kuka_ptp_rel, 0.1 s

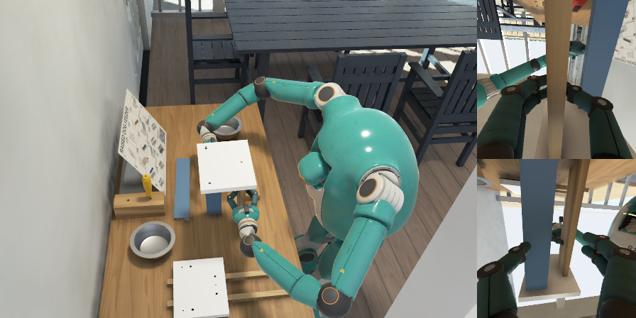R joints 62 61 -72 74 -5 73 -31, 462 -145 179, -17 98 -10, -98 -18 -11, 80, tips 0 -49 145, 12 48 146, -12 48 147. L joints 49 59 -56 109 -13 35 -16, 397 14 234, 0 -100 1, 100 0 0, 11, tips 0 14 145, 12 -14 146, -12 -14 146. Torso joints 474. Base. Camera 561 966 1283, -11 -72 -68, -99 12 4

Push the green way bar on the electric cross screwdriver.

R: PTP_REL {A1 0.46, A2 -0.17, A3 -1.39, A4 -0.17, A5 3.02, A6 -1.89, A7 1.08}
R: GRIP(80.5)
L: PTP_REL {A1 -0.09, A2 -0.10, A3 -0.05, A4 -0.16, A5 0.00, A6 0.09, A7 -0.04}
L: GRIP(0.4)
